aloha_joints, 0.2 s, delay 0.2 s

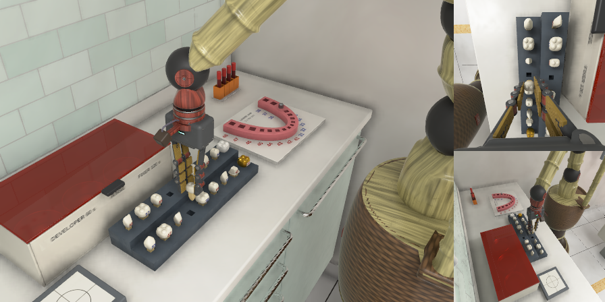R joints -30 11 28 98 0 43 119, 497 272 107, 1 1 -100, 100 1 1, 22. Torso joints 257. Camera 30 828 710, 45 -68 -58, -83 -56 0
[-0.523, 0.186, 0.483, 1.708, 0.006, 0.742, 2.076, 0.17, 0.257]

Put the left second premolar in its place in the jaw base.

[-0.330, 0.074, 0.479, 1.797, 0.005, 0.777, 1.680, 0.00, 0.257]
